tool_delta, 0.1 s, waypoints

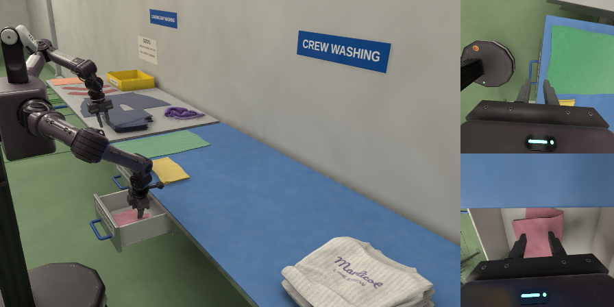R -373 879 1428, -21 91 36, 52 42 -74, 45. L -607 637 1843, 12 99 8, 83 -14 54, 25. Base. Camera 1629, 1 39 92, 100 -2 0

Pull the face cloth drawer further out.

R503493455500500500500 L500500500500500501500 B501500500
